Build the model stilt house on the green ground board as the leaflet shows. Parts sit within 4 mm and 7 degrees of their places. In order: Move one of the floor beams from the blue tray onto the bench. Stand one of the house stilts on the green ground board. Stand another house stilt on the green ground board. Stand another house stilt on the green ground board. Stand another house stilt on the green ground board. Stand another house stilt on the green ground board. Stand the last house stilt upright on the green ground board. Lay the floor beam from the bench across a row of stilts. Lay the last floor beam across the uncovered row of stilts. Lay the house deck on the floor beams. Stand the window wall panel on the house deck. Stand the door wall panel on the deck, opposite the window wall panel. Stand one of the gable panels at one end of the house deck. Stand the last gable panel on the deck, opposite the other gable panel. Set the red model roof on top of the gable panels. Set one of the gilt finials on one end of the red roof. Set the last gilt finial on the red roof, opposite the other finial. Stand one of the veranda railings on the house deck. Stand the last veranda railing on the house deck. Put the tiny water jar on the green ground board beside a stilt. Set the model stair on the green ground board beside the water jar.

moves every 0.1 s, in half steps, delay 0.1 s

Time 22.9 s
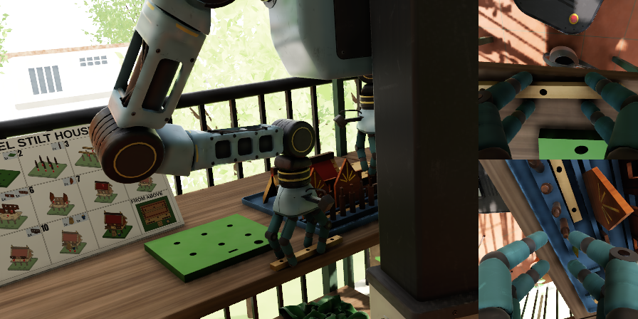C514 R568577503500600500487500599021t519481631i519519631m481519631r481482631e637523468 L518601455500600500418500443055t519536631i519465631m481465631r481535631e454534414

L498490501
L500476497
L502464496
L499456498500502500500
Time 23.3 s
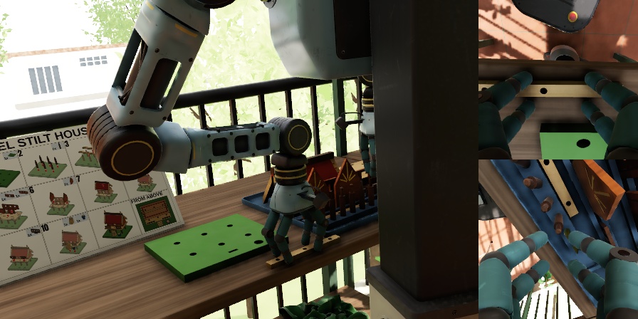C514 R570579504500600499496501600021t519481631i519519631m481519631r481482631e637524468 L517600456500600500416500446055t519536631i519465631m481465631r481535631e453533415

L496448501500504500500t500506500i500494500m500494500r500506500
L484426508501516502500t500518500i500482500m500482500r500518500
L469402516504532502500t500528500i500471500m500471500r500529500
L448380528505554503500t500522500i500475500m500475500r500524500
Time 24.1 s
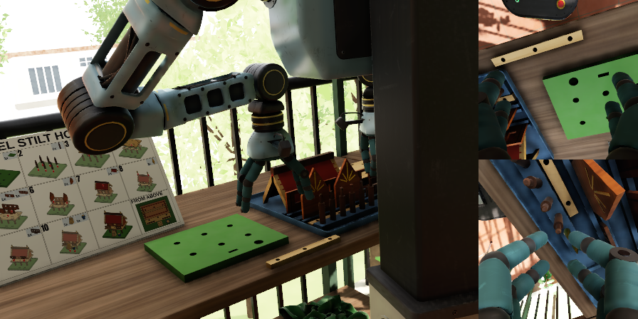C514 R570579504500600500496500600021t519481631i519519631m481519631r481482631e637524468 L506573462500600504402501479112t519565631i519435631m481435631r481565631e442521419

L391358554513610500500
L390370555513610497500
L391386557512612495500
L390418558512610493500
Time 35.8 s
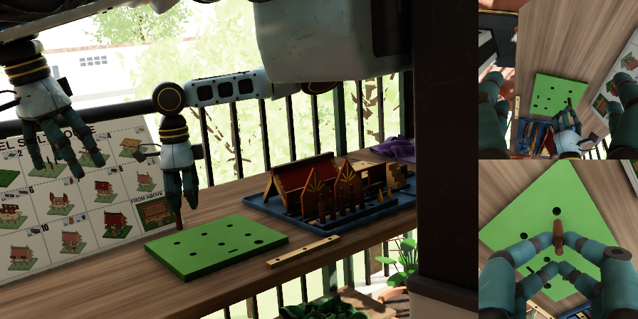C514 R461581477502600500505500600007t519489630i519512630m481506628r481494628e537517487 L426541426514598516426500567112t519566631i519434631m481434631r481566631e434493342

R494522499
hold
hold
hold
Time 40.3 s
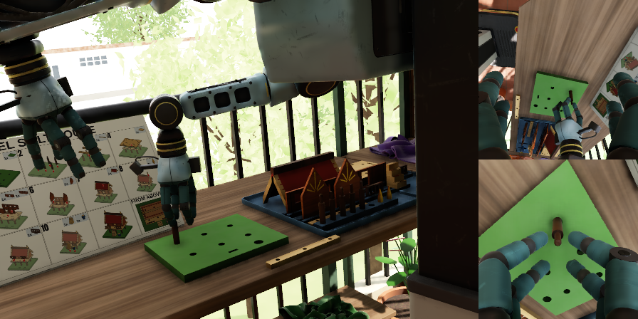C514 R460584476501600502505498600020t519482631i519518631m481517631r481482631e535518483 L427541426514598516426500567112t519566631i519434631m481434631r481566631e434493342

R575386515m500501500
R611410524e592502579
R642438533
R664466538499500498500
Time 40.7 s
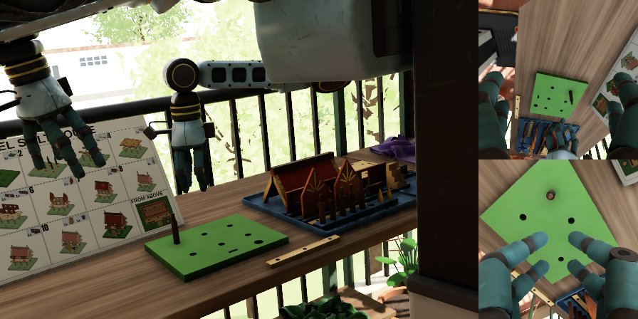C514 R471568479500600502505498600020t519482631i519518631m481518631r481482631e544517494 L427541426514598516426500567112t519566631i519434631m481434631r481566631e434493342

R675484539
R680494540
R681498539
R681500539e676462533
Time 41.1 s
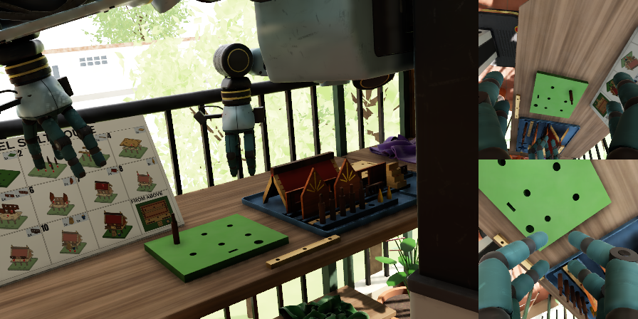C514 R497565485499600501505499600020t519482631i519518631m481519631r481482631e568519504 L427540426514598516426500567112t519566631i519434631m481434631r481566631e434493342

R681500539497500497500
R683502538
R681504539
R680520540
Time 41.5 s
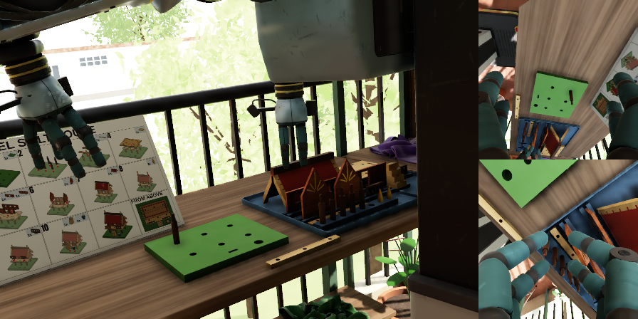C514 R525565492499600501506499600020t519482631i519518631m481519631r481482631e596512508 L427540426514598516426500567112t519566631i519434631m481434631r481566631e434493342

R675536541499502498500
R660556536
R641566528
R608558520
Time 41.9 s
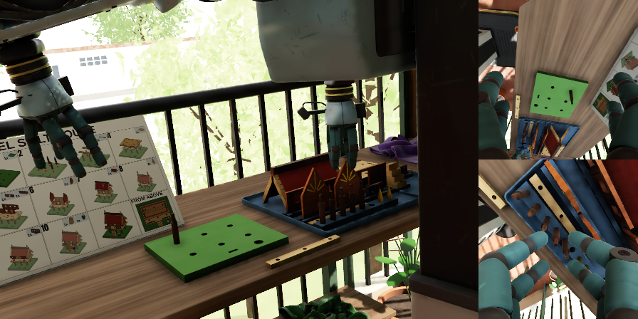C514 R551572498499600500506500600020t519482631i519518631m481519631r481482631e621492505 L427540426514598516426500567112t519566631i519434631m481434631r481566631e434493342

R577542514
R545524507
hold
hold
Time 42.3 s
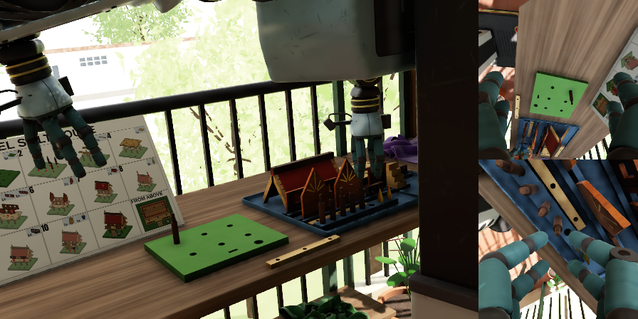C514 R563578500500600500507500600020t519482631i519518631m481519631r481482631e627481502 L427540426514598516426500567112t519566631i519434631m481434631r481566631e434493343

R504500499
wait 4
R500500497
hold
hold
R499498498
hold
hold
hold
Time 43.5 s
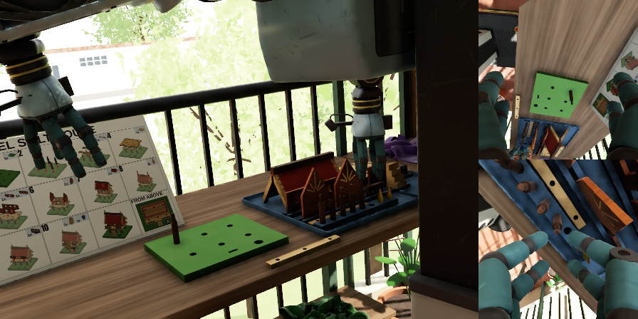C514 R563578500500600500506500600020t519482631i519518631m481519631r481482631e627481501 L427540426514598516426500567112t519566631i519434631m481434631r481566631e434493343

R502510499
R502522496
R502540496
R503554497
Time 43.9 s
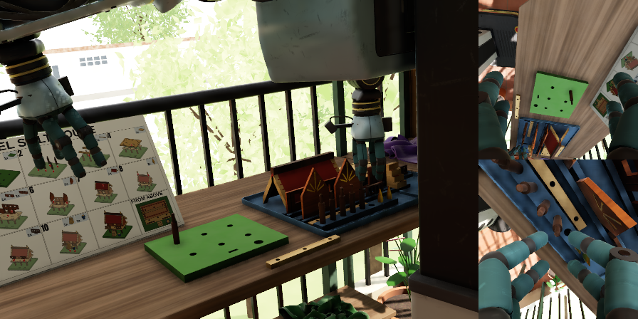C514 R563580500500600500506500600020t519482631i519518631m481519631r481482631e627482502 L427540426514598516426500567112t519566631i519434631m481434631r481566631e434493343

R502554499
R502544499
R502526499
hold
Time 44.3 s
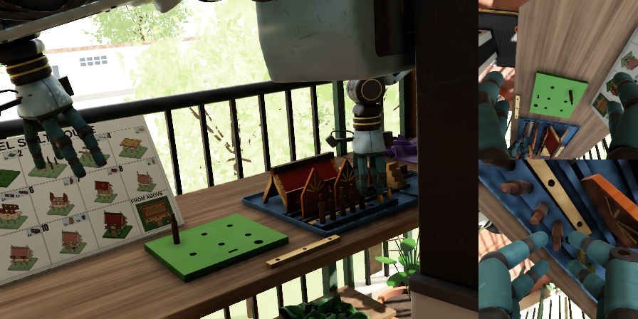C514 R563588500500600500506500600020t519482631i519518631m481519631r481482631e625488502 L427540426514598516426500567112t519566631i519434631m481434631r481566631e434493343

R502504499
Rt500504500i500496500m500495500r500504500
hold
R502500499i500496500m500495500r500504500
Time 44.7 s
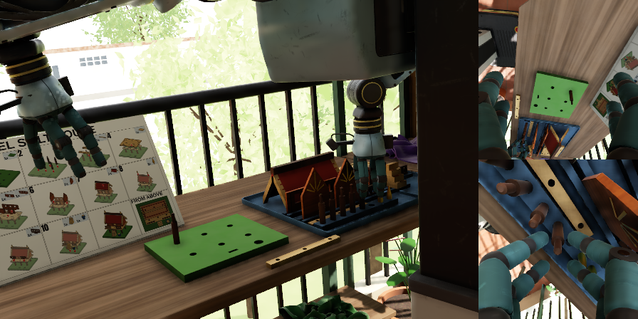C514 R563589500500600500506500600017t519484631i519517631m481517631r481483631e625489502 L427540426514598516426500567112t519566631i519434631m481434631r481566631e434493343

Rt500504500i500496500m500495500r500504500
Ri500496500m500496500r500504500
Rt500504500i500496500r500504500
Rt500503499i500494498m500494498r500505498
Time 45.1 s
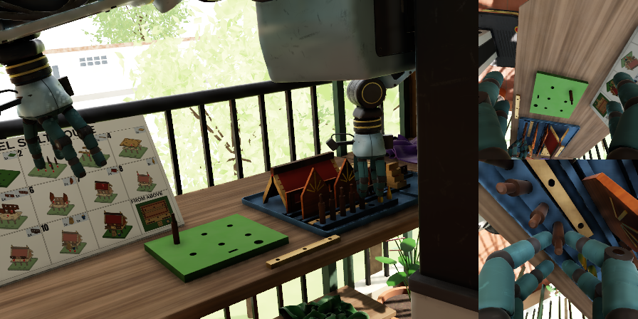C514 R563589500500600500506500600010t519487631i519514631m481511631r481488631e625489502 L427540426514598516426500567112t519566631i519434631m481434631r481566631e434493343

Rt500507497i500487494m500488494r500511495
Rt500511495i500481491m500483491r500516492
Rm500487493r500513493
Rt500512495i500481491m500487494r500513494
hold
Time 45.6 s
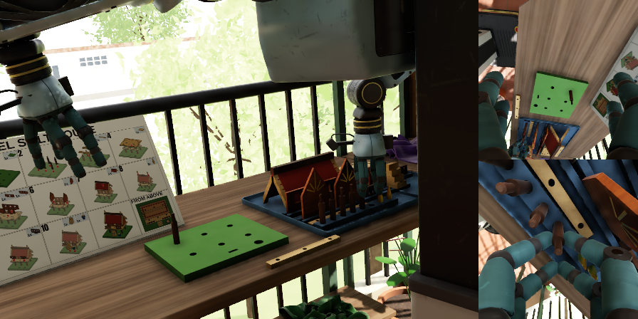C514 R563589500500600500506500600007t519488630i519512631m481505628r481494628e625489502 L427540426514598516426500567112t519566631i519434631m481434631r481566631e434493343

hold
R502486499
R502468499
R499438498
R493410498
R473388499
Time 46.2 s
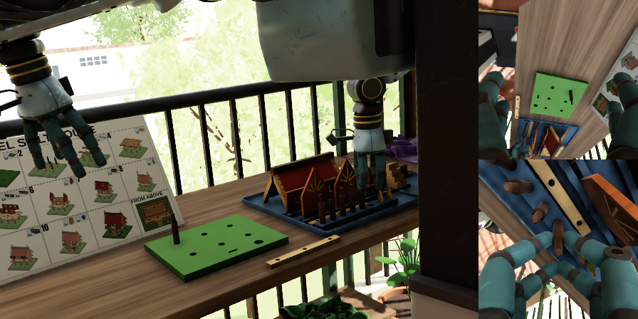C514 R563585500500600500506500600007t519489630i519512631m481505629r481494629e626486502 L427540426514598516426500567112t519566631i519434631m481434631r481566631e434493343

R449376501
R409372503
R377376499499498498500
R360396479e403620547
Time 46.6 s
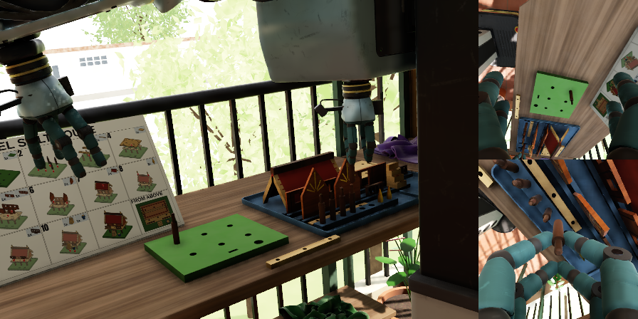C514 R557567500500600500507500600007t519489630i519512631m481505629r481494629e626481502 L427540426514598516426500567112t519566631i519434631m481434631r481566631e434493343

R355422460
R348452452
R339480454
R335512461
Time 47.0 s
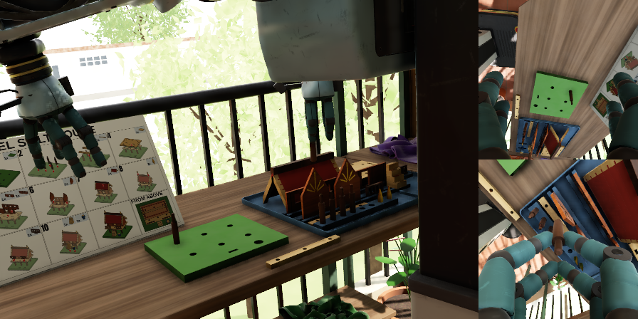C514 R534554497500600499506501600007t519489630i519512631m481505629r481494629e610500509 L427540426514598516426500567112t519566631i519434631m481434631r481566631e434493343

R330540465501498502500
R330566468
R331586466e337546461
R338596468
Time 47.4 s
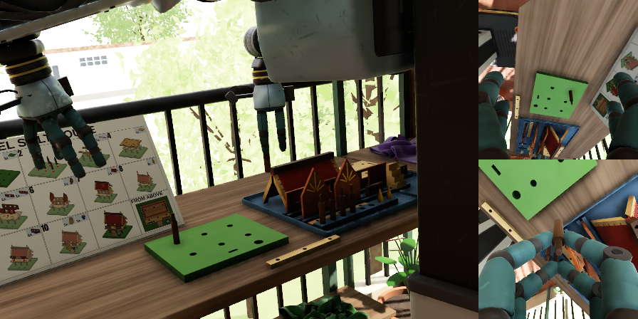C514 R508558491501600499506501600007t519489630i519512631m481505629r481494629e581515509 L427540426514598516426500567112t519566631i519434631m481434631r481566631e434493342

R345602470
R367600475
R394596482
R430578488
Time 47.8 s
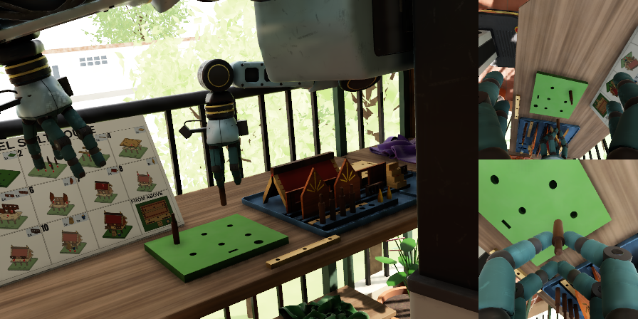C514 R483574487502600499505501600007t519489630i519512631m481505629r481494629e558520501 L427541426514598516426500567112t519566631i519434631m481434631r481566631e434493342

R460558492
R482534497
R494518499
hold
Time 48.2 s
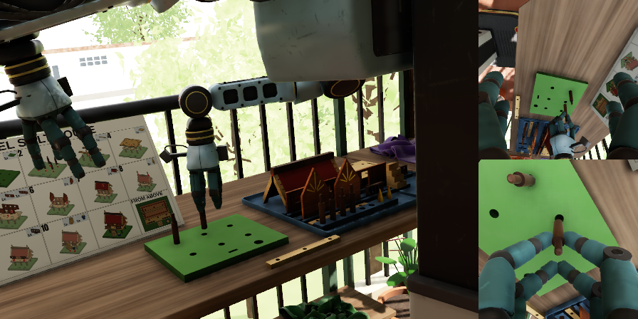C514 R474584485501600500505500600007t519489630i519512631m481505629r481494629e549521494 L427541426514598516426500567112t519566631i519434631m481434631r481566631e434493342

hold
hold
hold
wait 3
R504500502
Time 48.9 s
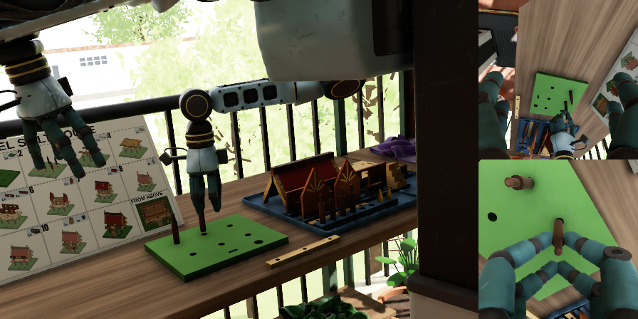C514 R473585485500600500505500600007t519489630i519512631m481505629r481494629e549521494 L427541426514598516426500567112t519566631i519434631m481434631r481566631e434493342

hold
hold
R503498500
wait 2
R503500500
R503504500500498500500
R503508500
R503510500
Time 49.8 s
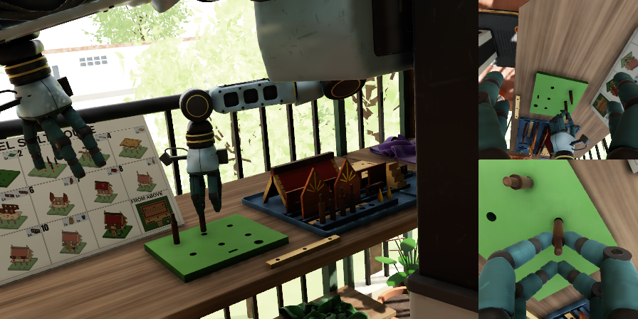C514 R473585485500600500505500600007t519489630i519512631m481505629r481494629e549521494 L427541426514598516426500567112t519566631i519434631m481434631r481566631e434493342

R502512499
R502512499500500500500
R502512499
R503512500
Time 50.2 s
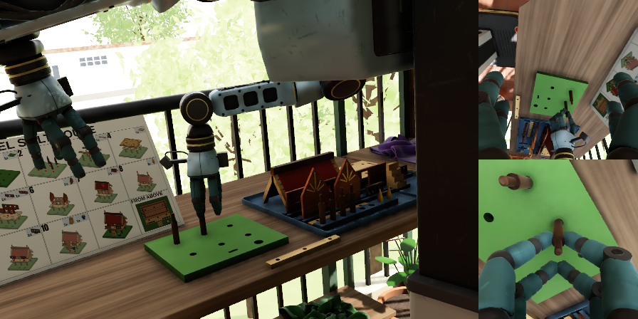C514 R473587485500600500504500600007t519489630i519512631m481505629r481494629e549522493 L427541426514598516426500567112t519566631i519434631m481434631r481566631e434493342

R504512499
R504512499
hold
R503506500
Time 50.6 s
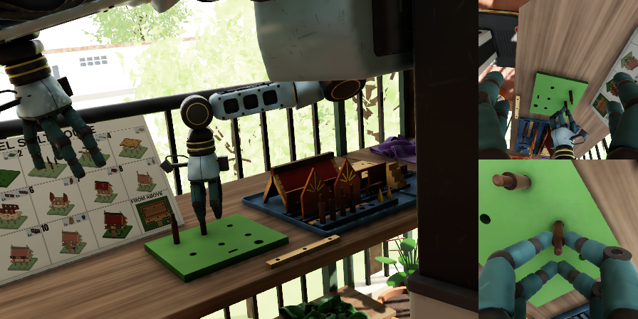C514 R473589485501600500505500600007t519489630i519512631m481505629r481494629e549522493 L427541426514598516426500567112t519566631i519434631m481434631r481566631e434493342

hold
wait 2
Rt500506498i500490496m500493497r500507497
Rt500499500i500500501m500501500r500501500
Rt500498500i500502500m500502500r500498500
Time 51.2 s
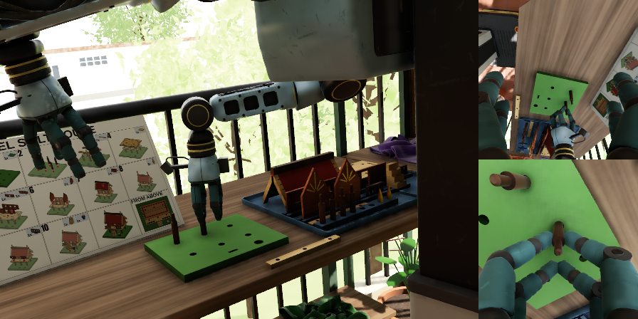C514 R473590485500600500505500600008t519488630i519512631m481505629r481493629e549522492 L427541426514598516426500567112t519566631i519434631m481434631r481566631e434493342

Rt500496500i500504500m500504500r500496500
Rt500495500i500505499m500508500r500493500
Rt500495500i500505500m500509501r500492501
Rt500497500i500503500m500508501r500493501
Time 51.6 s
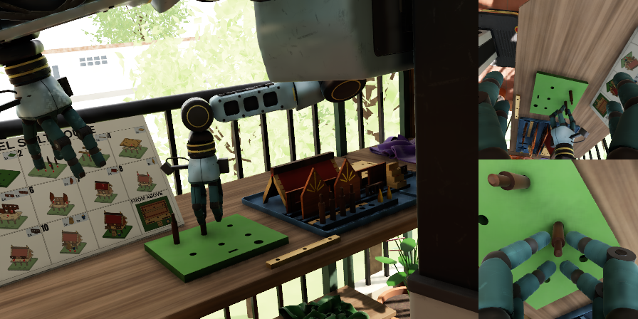C514 R473590485501600500505500600017t519483631i519517631m481511629r481488629e549523492 L427541426514598516426500567112t519566631i519434631m481434631r481566631e434493342

Rm500506501r500495501
R503492500m500504501r500497501
R503478500r500498501
R504454499
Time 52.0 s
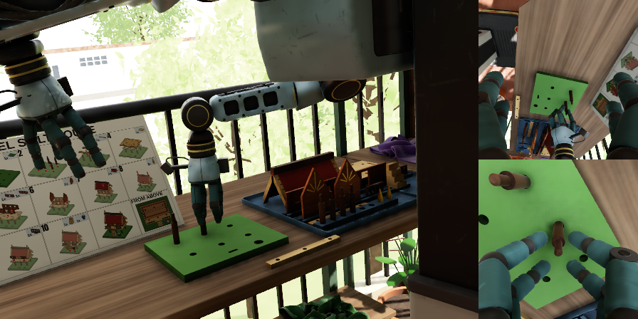C514 R474590485501600500505500600021t519481631i519518631m481518630r481483630e549523492 L427541426514598516426500567112t519566631i519434631m481434631r481566631e434493342

R510426497e506480526
R527402495
R552388493
R585396492
